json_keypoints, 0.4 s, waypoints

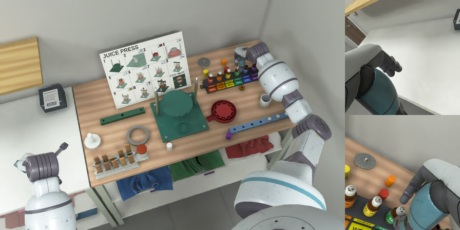R 320 -1015 99, 0 0 -100, 57 -82 0, 15, tips 20 33 153, 23 82 154, 9 54 85. L 808 -33 291, 0 0 -100, -100 0 0, 119, tips 21 14 152, 30 -130 154, 6 -130 154. Base. Camera 157 163 1406, 23 -48 -84, -91 -41 -1
{"right": {"points": [319.7, -1014.9, 218.9, 310.2, -1001.1, 98.9, 330.0, -1029.5, 99.0], "thumb": [20.1, 32.6, 153.2], "index": [23.2, 81.6, 154.4], "middle": [8.9, 53.7, 85.0]}, "left": {"points": [808.0, -33.4, 410.8, 738.5, -33.3, 290.8, 877.5, -33.3, 290.9], "thumb": [21.4, 13.5, 151.9], "index": [29.9, -129.7, 153.6], "middle": [5.8, -130.2, 154.5]}, "base": [0.0, 0.0, 0.000]}

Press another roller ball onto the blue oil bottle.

{"right": {"points": [315.6, -1011.1, 250.9, 306.6, -998.1, 130.9, 325.3, -1024.9, 131.0], "thumb": [21.5, 34.5, 153.1], "index": [23.1, 82.0, 155.5], "middle": [8.9, 53.4, 92.1]}, "left": {"points": [807.9, -33.6, 410.6, 738.4, -33.6, 290.6, 877.4, -33.5, 290.6], "thumb": [21.3, 13.5, 151.9], "index": [30.0, -129.5, 153.6], "middle": [5.8, -130.1, 154.5]}, "base": [0.0, 0.1, 0.000]}
